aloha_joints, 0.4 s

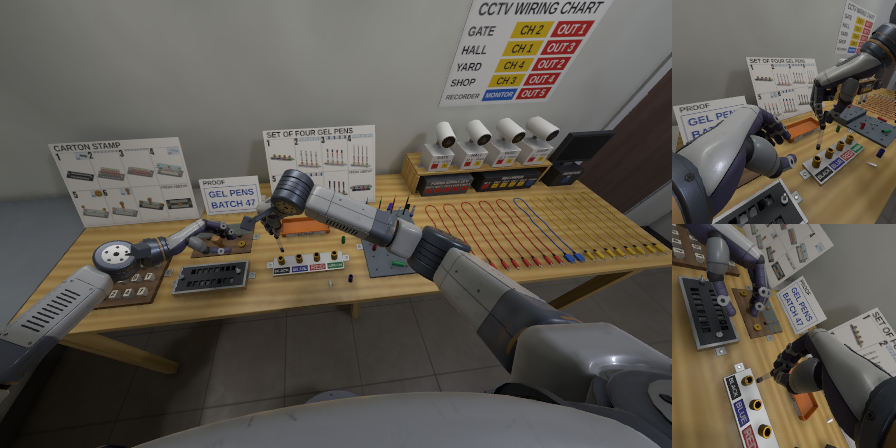R joints 57 7 -64 90 37 -76 29, 552 114 163, 0 0 -100, 77 64 0, 0, tips 15 39 125, 24 55 126, 7 51 125, -10 41 61, -21 40 55. L joints 15 60 -26 99 118 -35 -19, 532 241 154, 3 -73 -68, -92 25 -30, 24, tips 15 -27 124, 21 -66 126, 4 -66 126, -12 -67 122, -27 -69 109. Torso joints 726. Base. Head -7 49. Camera 127 -9 655, 66 -8 -75, -12 -99 0
[0.254, 1.047, -0.462, 1.724, 2.056, -0.606, -0.338, 0.25, 0.015, -0.027, 0.124, 0.021, -0.066, 0.126, 0.004, -0.066, 0.126, -0.012, -0.067, 0.122, -0.027, -0.069, 0.109, 0.991, 0.118, -1.110, 1.574, 0.645, -1.325, 0.510, 0.00, 0.015, 0.039, 0.125, 0.024, 0.055, 0.126, 0.007, 0.051, 0.125, -0.010, 0.041, 0.061, -0.021, 0.040, 0.055, 0.726, 0.000, 0.000, 0.000, -0.120, 0.849]

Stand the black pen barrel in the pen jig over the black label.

[0.254, 1.047, -0.461, 1.724, 2.056, -0.605, -0.339, 0.25, 0.015, -0.027, 0.124, 0.021, -0.066, 0.126, 0.004, -0.066, 0.125, -0.012, -0.067, 0.122, -0.027, -0.069, 0.109, 0.966, 0.113, -1.128, 1.591, 0.619, -1.312, 0.528, 0.00, 0.017, 0.043, 0.123, 0.023, 0.051, 0.125, 0.007, 0.051, 0.124, -0.011, 0.042, 0.061, -0.021, 0.040, 0.054, 0.726, 0.000, 0.000, 0.000, -0.119, 0.849]
